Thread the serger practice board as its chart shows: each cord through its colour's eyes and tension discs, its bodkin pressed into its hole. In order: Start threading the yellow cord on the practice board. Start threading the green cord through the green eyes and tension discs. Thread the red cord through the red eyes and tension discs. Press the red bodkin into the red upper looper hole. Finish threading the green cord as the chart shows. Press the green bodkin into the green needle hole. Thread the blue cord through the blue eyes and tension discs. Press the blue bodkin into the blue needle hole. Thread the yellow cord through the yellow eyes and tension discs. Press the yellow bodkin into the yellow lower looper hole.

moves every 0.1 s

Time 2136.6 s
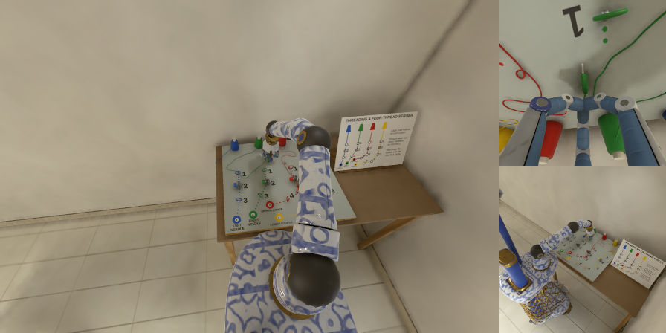C551 R529698425502597524418488555000t500494635i506504635m494504636e546595343 E494551

R500503501
R501502501
R501501501
R500502501
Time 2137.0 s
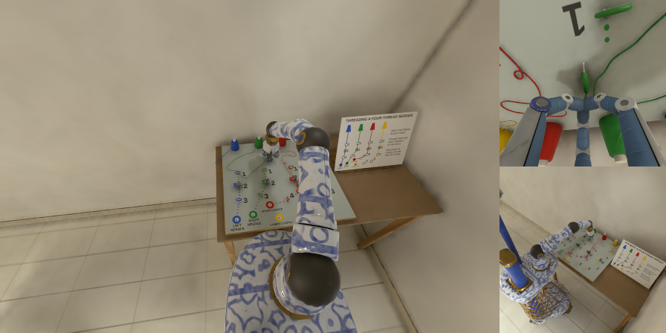C551 R529699426502597524418488555000t500494635i507504635m494504636e546596344 E494551

R500502501
R501502501
R501502501
R500502501
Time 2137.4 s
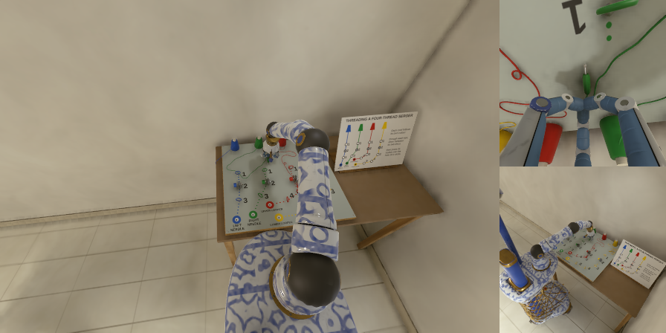C551 R530700426502597524418488555000t500494635i507504635m494504636e546597344 E494551

R500502501
R500502501
R500502501
R501502501
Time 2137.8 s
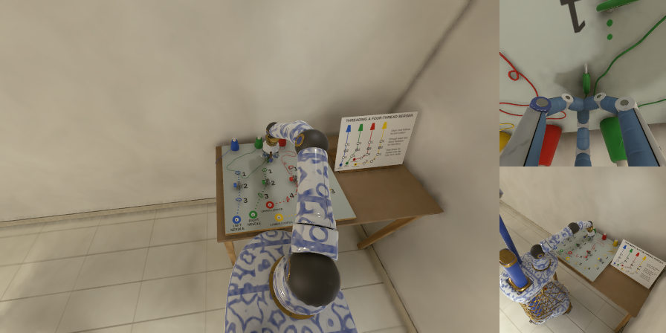C551 R530701427502597524417488555000t500494635i507504635m494504636e546598344 E494551

R501502501
R501502501
R500503501
R500503501
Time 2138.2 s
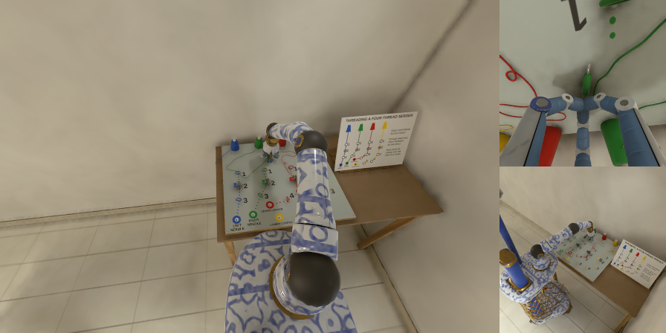C551 R530703427502597524418488555000t500495634i506504635m494504636e546599345 E494551

hold
R500502500
R501502500
R501502500
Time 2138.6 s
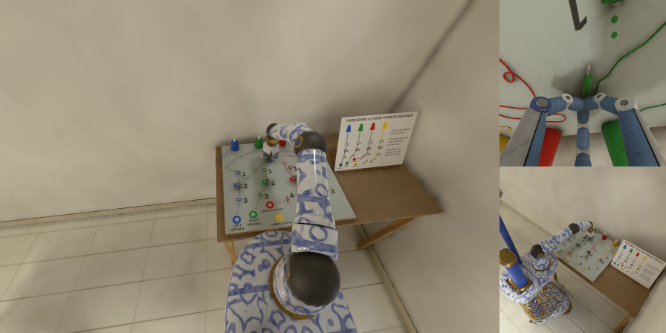C551 R530703427502597524418488555000t500495634i506504635m494504636e546600345 E494551

R500502500
hold
hold
R501500500
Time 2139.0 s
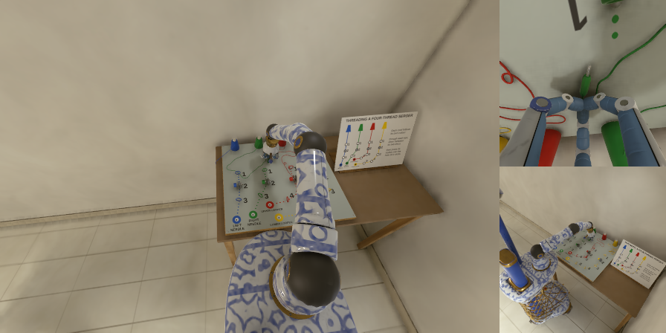C551 R530704427502597524418488555000t500495634i506504635m494504636e546601345 E494551

hold
hold
hold
hold
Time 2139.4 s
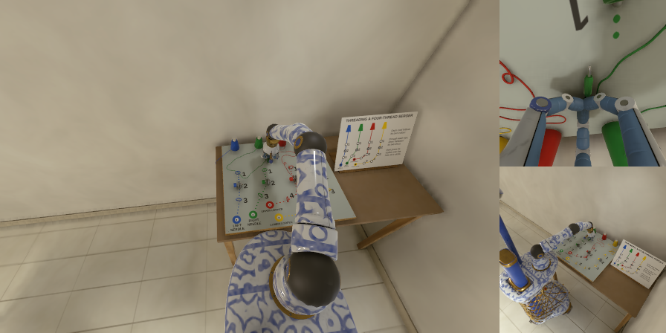C551 R530704427502597524418488555000t500494635i506504635m494504636e546601345 E494551

hold
hold
hold
hold
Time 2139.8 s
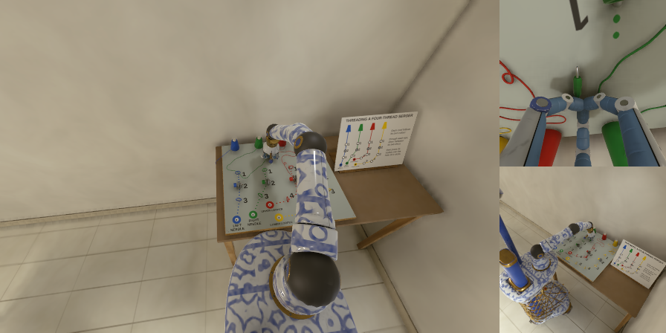C551 R530704427502597524418488555000t500495634i506504635m494504636e546601345 E494551

hold
hold
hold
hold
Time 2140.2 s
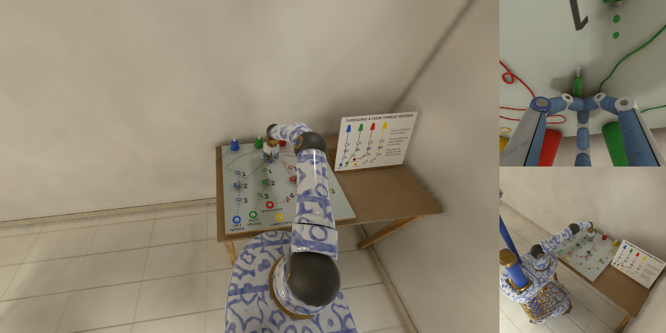C551 R530704427502597524418488555000t500495634i506504635m494504636e546601345 E494551

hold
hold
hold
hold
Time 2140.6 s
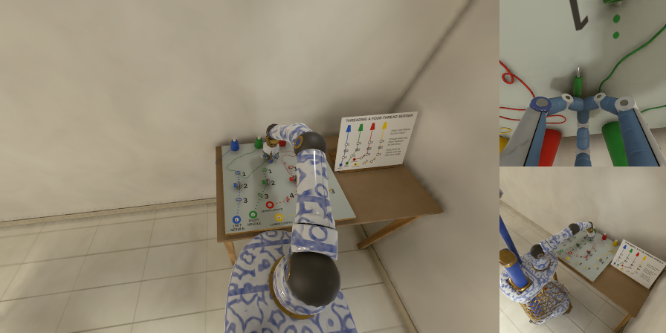C551 R530704427502597524418488555000t500495634i506504635m494504636e546601345 E494551

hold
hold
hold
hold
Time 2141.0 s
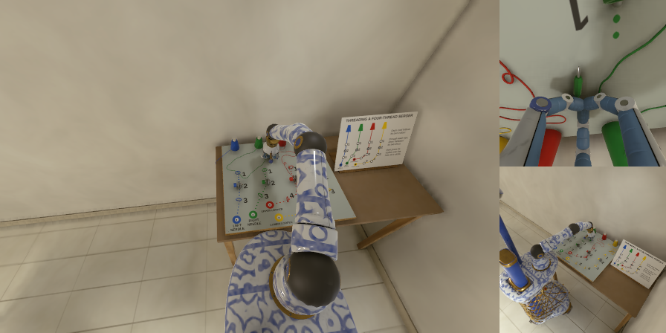C551 R530704427502597524418488555000t500495634i506504635m494504636e546601345 E494551

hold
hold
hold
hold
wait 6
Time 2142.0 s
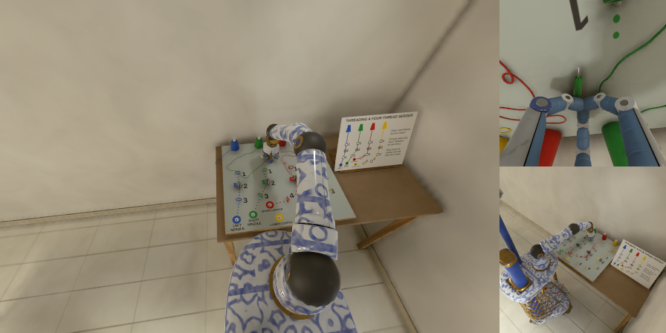C551 R530704427502597524418488555000t500494634i506504635m494504636e546601345 E494551

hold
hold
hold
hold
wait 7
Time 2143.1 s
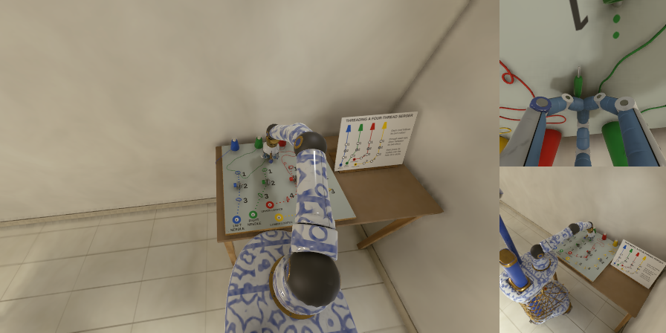C551 R530704427502597524418488555000t500495634i506504635m494504636e546601345 E494551

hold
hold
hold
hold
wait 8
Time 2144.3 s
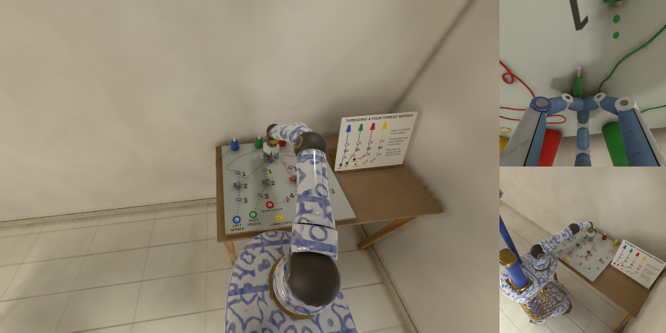C551 R530704427502597524418488555000t500495634i506504635m494504636e546601345 E494551

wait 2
R500499500i492495494m509494493
R500498500t500506496i493495494m508495494
R500498500
R500498500
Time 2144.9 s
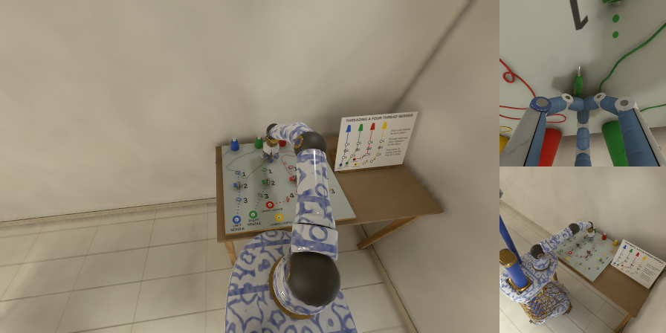C551 R530704427502597524418488555000t500494635i506504635m494504636e546601345 E494551

Rt500502497i496497495m504497495
Rt500496498i502500497m498501497
Rt500492499i506503497m494503497
Rt500492499m494503498
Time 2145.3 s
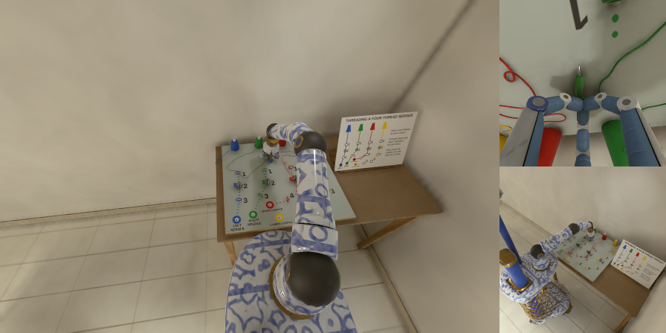C551 R530703427502597524418488555003t500491633i508505633m492505633e546600345 E494551

hold
hold
hold
hold
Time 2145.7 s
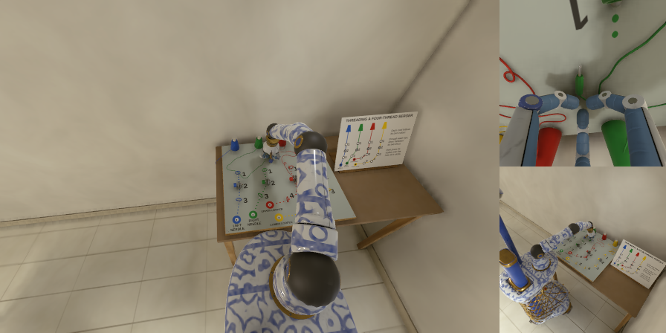C551 R530703427502597524418488555013t500485633i512507632m488507633e546600345 E494551

hold
hold
hold
hold
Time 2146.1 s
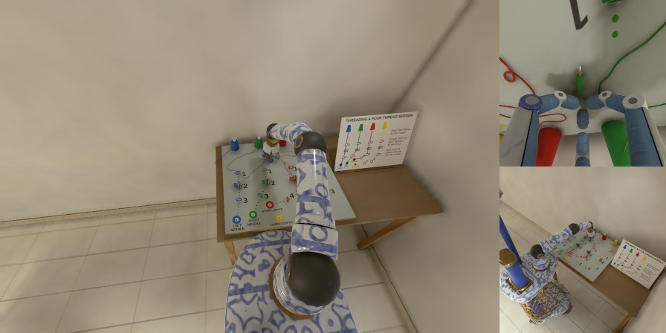C551 R530703427502597524418488555013t500485632i512507632m488507633e546600345 E494551

hold
hold
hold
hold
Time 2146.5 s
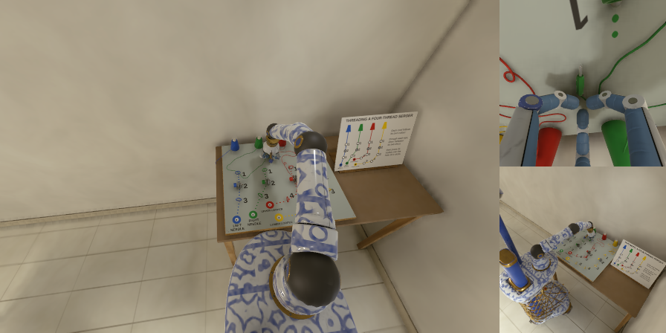C551 R530703427502597524418488555013t500485632i512507632m488507633e546600345 E494551

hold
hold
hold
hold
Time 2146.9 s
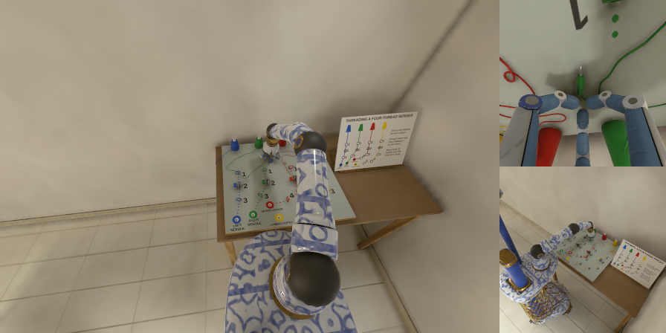C551 R530703427502597524418488555013t500485632i512507632m488507633e546600345 E494551

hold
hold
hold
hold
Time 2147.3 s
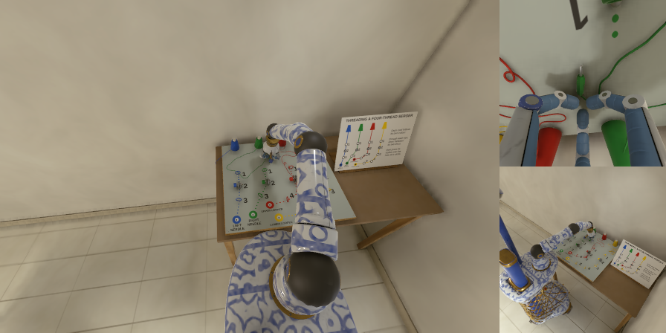C551 R530703427502597524418488555013t500485632i512507632m488507633e546600345 E494551

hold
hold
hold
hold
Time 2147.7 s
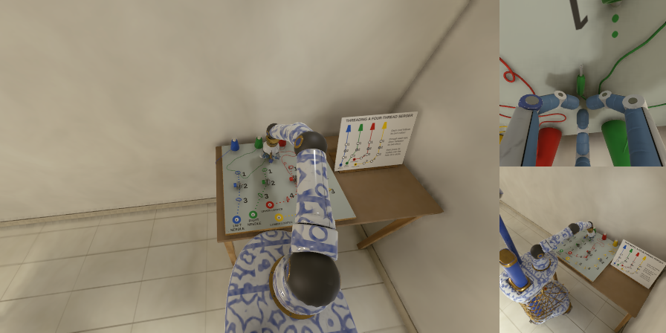C551 R530703427502597524418488555013t500485632i512507632m488507633e546600345 E494551

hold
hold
R500496500
R500492500e503496499
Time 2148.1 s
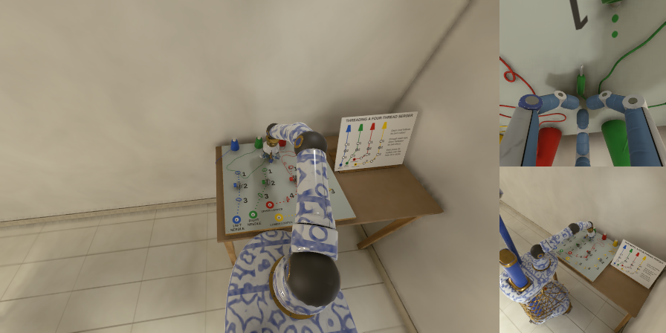C551 R530703427502597524418488555013t500485632i512507632m488507633e546600345 E494551

R500491499e505495498
R500492499
R500491500
R500491500
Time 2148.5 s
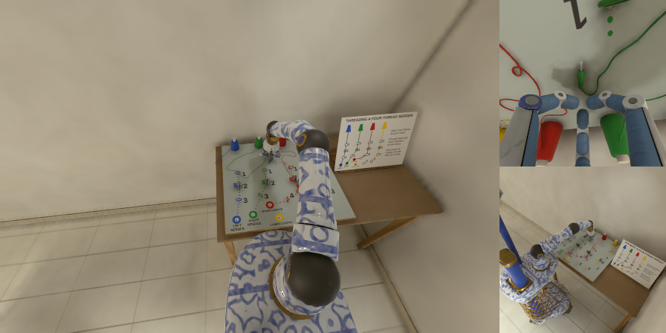C551 R530699427502597524418488555013t500485632i512507632m488507633e547598344 E494551

R500491500
R500492500t500498500i502501500m497501500
R500495500t500496500i504502500m496502500
Rt500496500
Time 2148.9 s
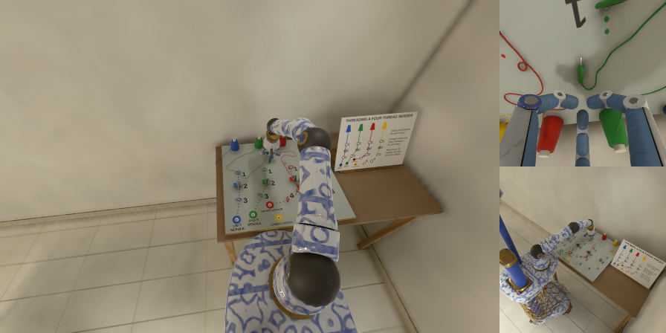C551 R530696427502597524418488555017t500484633i514508632m486508633e547596343 E494551

hold
Rm499501500
hold
hold
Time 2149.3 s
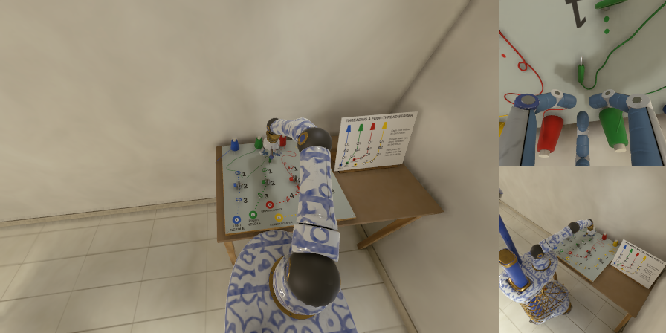C551 R530696427502597524418488555022t500481632i516509632m484509633e547596343 E494551

hold
R500498500501507502500t500501500i499500500m501500500
R500497500502514503500
R500497500502516504500
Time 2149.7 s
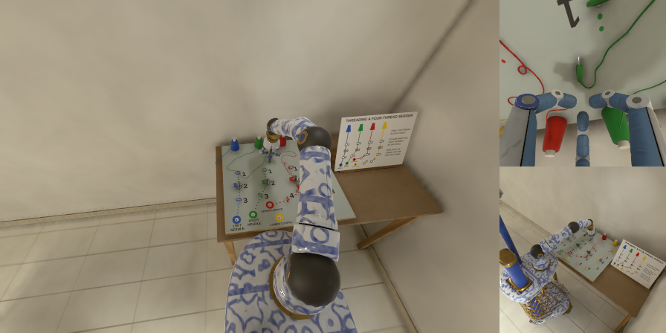C551 R530695427502597525424485563021t500482632i516509632m484509633e546594343 E494551

R499499500502517504500
R499499500502517505500
R499499500503517505500
R500500500503517505500
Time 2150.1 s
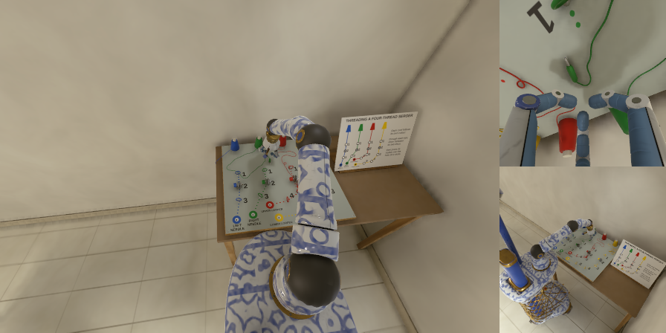C551 R530695427502596528444478580020t500482632i515509632m485509633e545592343 E494551

R500501500502516504500
R499500500502516505500
R499500500502517505500
R500500500502517505500
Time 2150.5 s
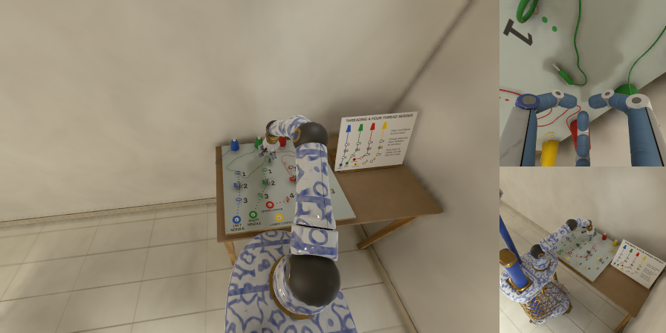C551 R530695428503595531468472590020t500482632i515509632m485509633e542590343 E494551

R499501500503516505500
R499501500503516505500
R500500500502516506500
R499500500502516506500
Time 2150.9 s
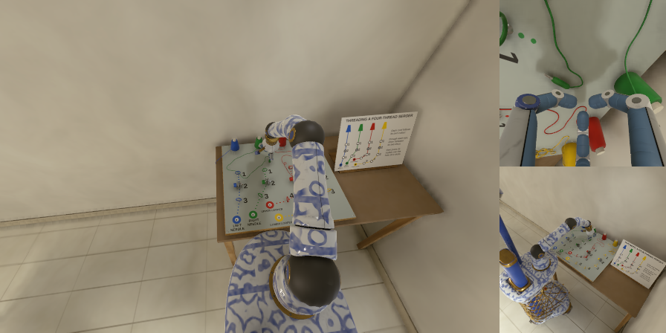C551 R530696428503594534494467594020t500482632i515509632m485509633e539588342 E494551

R500501500503516506500
R500501500503517506500
R499501500502517506500
R499501500502516506500
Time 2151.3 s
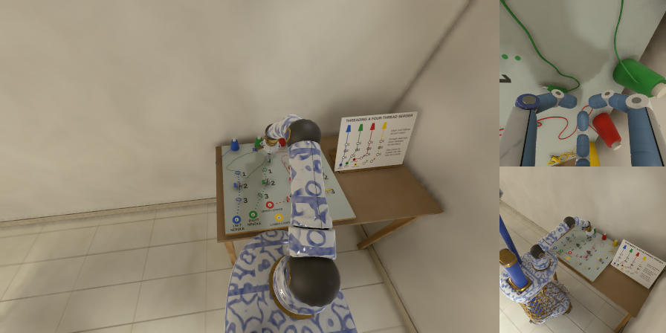C551 R529696428504593536521464591020t500482632i515509632m485509633e536587342 E494551

R499501500503516506500
R499501499503516506500
R500501500503516506500
R500501500503516506500
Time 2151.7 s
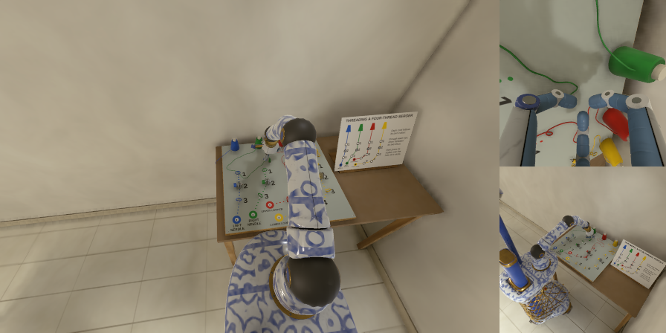C551 R529697428505592540546463581020t500482632i515509632m485509633e532586342 E494551

R500501500503516507500
R499501500503515507500
R500501500502515507500
R499501500502516507500
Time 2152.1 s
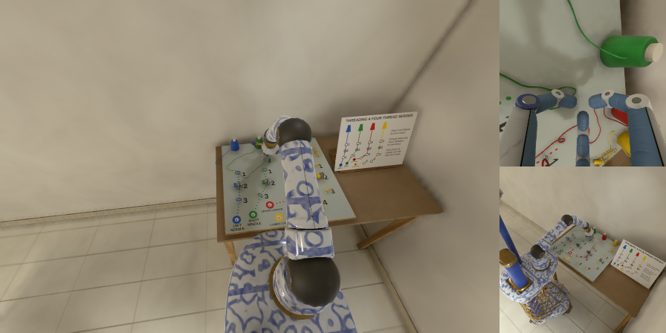C551 R529697428505591542567466566020t500482632i515509632m485509633e529586341 E494551

R499501500503516507500
R500501500503515507500
R500501500503515507500
R500501500503516507500
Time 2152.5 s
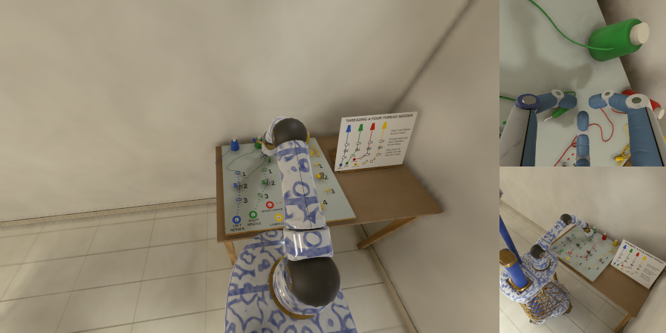C551 R529698428506589545584472546020t500482632i515509632m485509633e526586341 E494551

R499502499503515507500
R499501499502509505500
R500500500
hold
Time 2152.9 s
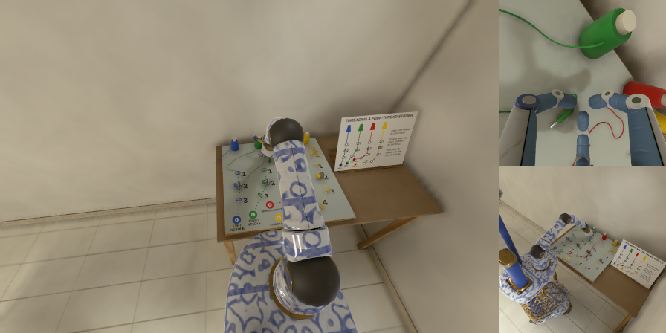C551 R529698428506588547592477532020t500482632i515509632m485509633e524586341 E494551

hold
R502502495
R504505490500501500500
R505508488
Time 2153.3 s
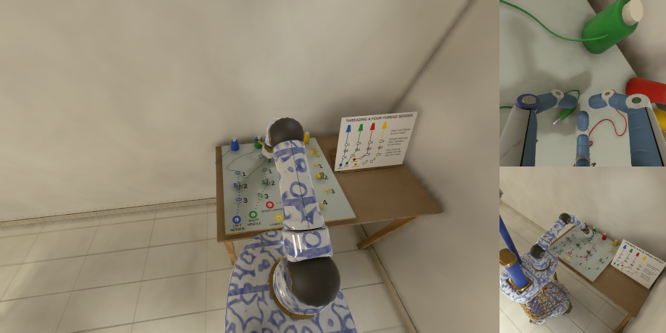C551 R530699426506588547592477531020t500482632i515509632m485509633e524585341 E494551

R504511490
R503512492
R501511495
R500508497
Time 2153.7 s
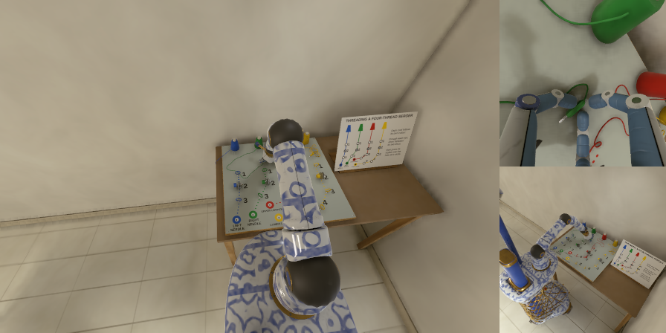C551 R531704423506588547592477531020t500482632i515509632m485509633e524586341 E494551

R500506499
hold
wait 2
R500501500m499499501
R500500500t500502501i498499501m501498501
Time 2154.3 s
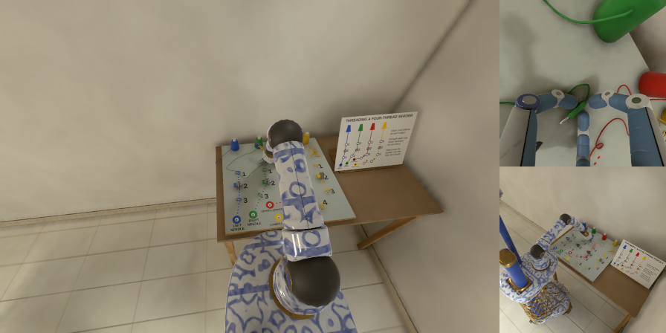C551 R531705423506588547592477531020t500482632i515509632m485509632e524587342 E494551

Rt500504500i496497500m503497500
R500500500t500505500m504497500
Rt500501500i499499499m501499499
Rt500501499i498499498m502498498
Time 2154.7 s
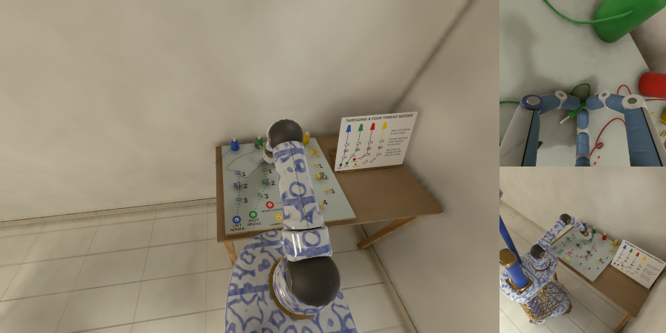C551 R531705422506588547592477532012t500486632i512507632m488507632e524587341 E494551

Rt500501499m502498498
Ri498499499
hold
hold
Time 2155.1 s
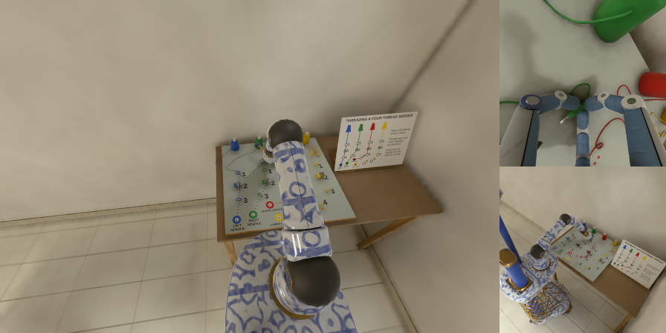C551 R531705422506588547592477531010t500486632i510506631m488507632e524587341 E494551

R500497500
R500494500
R500492500
R500493500
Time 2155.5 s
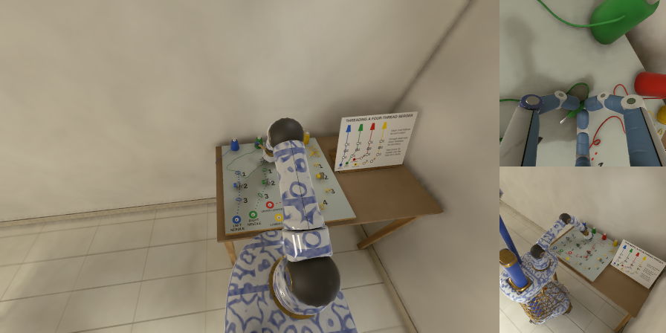C551 R531702422506588547592477531010t500486632i510506631m489507632e524585341 E494551

R500496500
hold
hold
R498494499
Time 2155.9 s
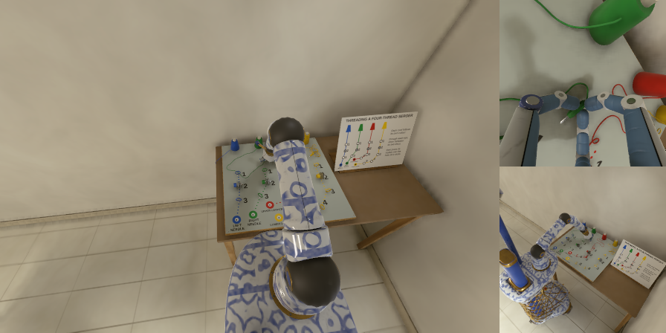C551 R531702422506588547592477532010t500486632i510506631m488507632e524585340 E494551

R496487498
R494481496
R492478496
R491476496499499499500
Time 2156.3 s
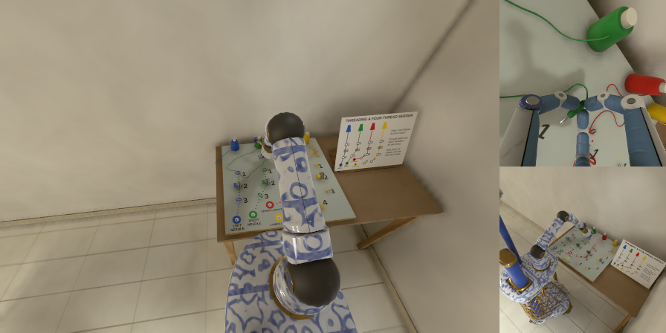C551 R528693421506588547592477532010t500486632i510506631m489507632e522579338 E494551

R491475495
R491475494498499500500e502481489
R491475495498498500500
R491475495498498500500
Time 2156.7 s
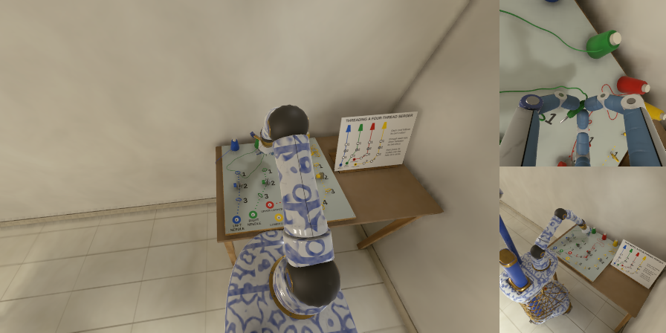C551 R523682419506589545591477534010t500486632i510506631m489507632e522571333 E494551

R489476495498498500500
R488476496498498500500
R486477497498498500500
R483478499498498500500
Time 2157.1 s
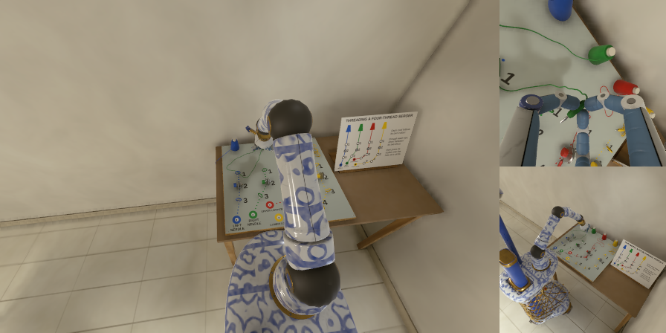C551 R518672417504590543590478538010t500486632i510506631m489507632e521564328 E494551

R481480500497498500500
R479483502497497500500
R478486504498497500500
R477490507498498500500
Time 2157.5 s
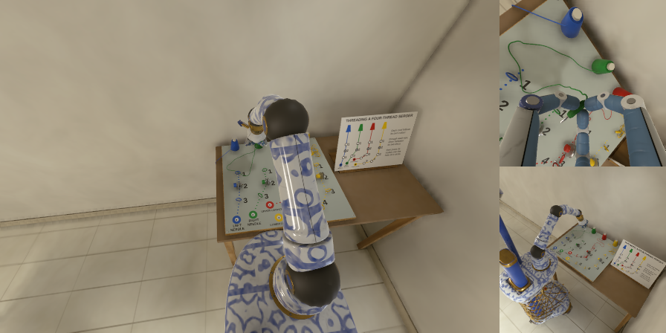C551 R508665418503592540588479542010t500486632i510506631m489507632e518563326 E494551

R478494510498498500500
R484502515498497500500
R492511518498497501500
R501517518498497501500
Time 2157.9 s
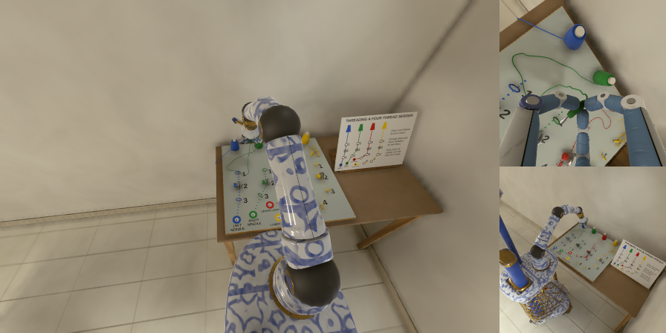C551 R503667425501593536587481546010t500486632i510506631m489507632e516569331 E494551

R508519516499497500500
R512519514499498500500
R516518513499498500500
R518517510499497501500
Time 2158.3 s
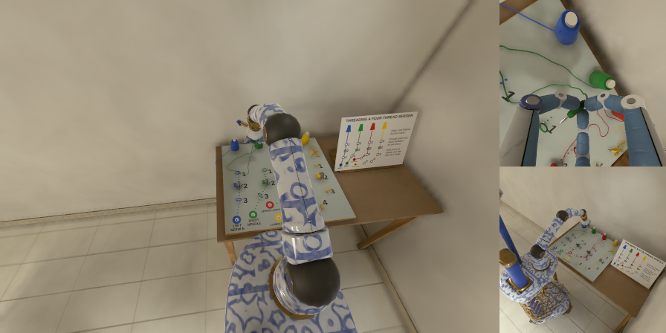C551 R508676431500594534585482550010t500486632i510506631m489507632e520579337 E494551

R519517506499497501500
R519519501499498500500
R517520496499498500500
R513521491499498500500
